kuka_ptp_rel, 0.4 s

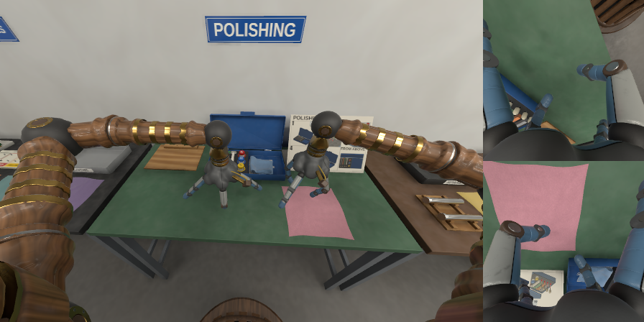R joints 57 89 -84 124 93 -95 21, 559 -229 972, 0 1 -100, 69 72 0, 78, tips 0 -49 179, 146 0 157, 0 49 179, -146 0 158. L joints 40 95 -89 127 94 -88 97, 515 90 959, 0 1 -100, -98 -18 0, 78, tips 0 49 179, 146 0 157, 0 -48 178, -145 0 158. Torso joints 240. Base. Camera 121 3 1492, 75 3 -66, 4 -100 0

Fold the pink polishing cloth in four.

R: PTP_REL {A1 5.02, A2 0.50, A3 -0.76, A4 0.83, A5 0.07, A6 0.71, A7 3.88}
R: GRIP(77.8)
L: PTP_REL {A1 -7.80, A2 0.31, A3 -0.47, A4 -4.20, A5 0.18, A6 0.58, A7 2.80}
L: GRIP(78.0)
SET_torso({t1 -6.5})
